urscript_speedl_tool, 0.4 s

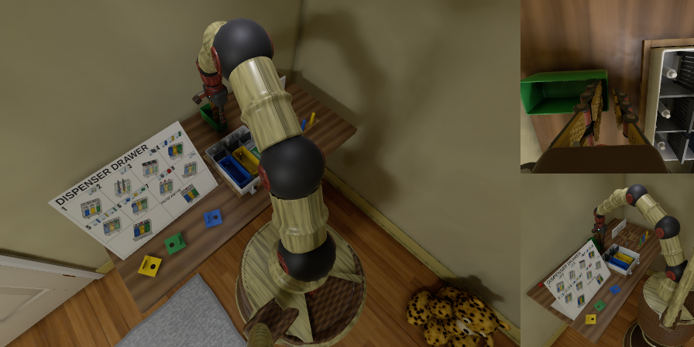R -170 787 706, 0 100 -1, 66 -1 -75, 16. Base. Camera 857, 0 87 49, 100 0 0

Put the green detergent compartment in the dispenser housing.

speedl(in_tool([0.001, 0.000, 0.007, 0.00, 0.00, -0.01]), a=5)
rq_move(255)
set_base([0.000, 0.000, 0.000])
